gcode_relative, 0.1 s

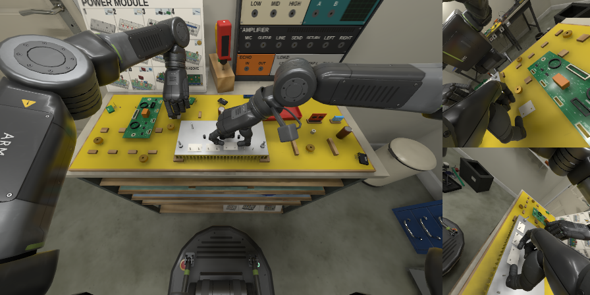R 418 -27 49, -1 1 -100, 5 100 1, 22, tips 17 21 107, 17 72 108, 6 45 63, -10 42 56, -22 42 51. L 568 154 34, 0 0 -100, 100 -3 0, 19, tips 17 -23 107, 17 -70 108, 6 -43 74, -10 -40 66, -21 -39 59. Base. Head 0 45. Camera 181 0 410, 54 0 -84, 0 -100 0

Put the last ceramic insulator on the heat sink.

T1 G91 G1 X0.1 Y-0.1 Z-0.4 A0.0 B0.0 C0.0 S6.9
T2 G91 G1 X0.0 Y0.0 Z0.0 A0.0 B0.0 C0.0 S19.2
